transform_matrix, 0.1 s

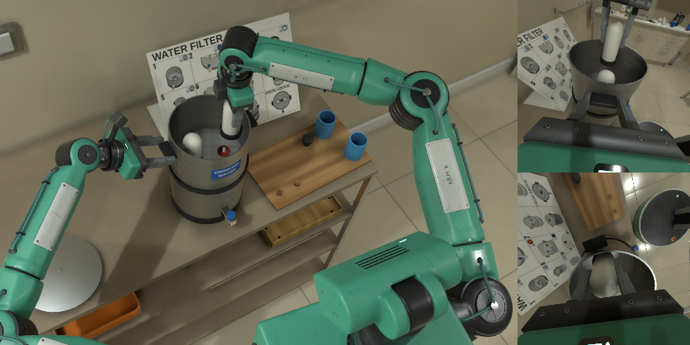R 671 4 319, 1 0 -100, -100 1 -1, 44. L 647 176 275, 14 -87 -46, -99 -16 0, 50. Base. Camera -99 349 1374, 48 -27 -84, -36 -93 10
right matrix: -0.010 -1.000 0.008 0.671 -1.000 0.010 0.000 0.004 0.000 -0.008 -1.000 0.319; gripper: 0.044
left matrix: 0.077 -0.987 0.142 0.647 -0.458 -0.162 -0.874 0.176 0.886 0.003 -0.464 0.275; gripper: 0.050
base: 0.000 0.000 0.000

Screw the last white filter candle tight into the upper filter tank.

right matrix: -0.011 -1.000 0.008 0.671 -1.000 0.011 -0.001 0.005 0.001 -0.008 -1.000 0.314; gripper: 0.034
left matrix: 0.081 -0.986 0.145 0.647 -0.458 -0.166 -0.873 0.177 0.885 0.004 -0.465 0.275; gripper: 0.040
